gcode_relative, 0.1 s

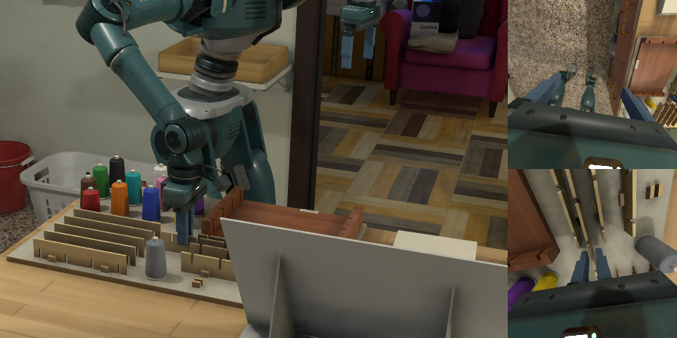R 297 -593 50, -1 0 -100, 21 -98 0, 14. L 410 -76 323, 0 0 -100, 0 -100 0, 110. Base. Camera 1154 -1819 772, -47 81 -36, 86 51 3

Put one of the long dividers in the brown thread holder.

T1 G91 G1 X-0.4 Y0.6 Z-1.3
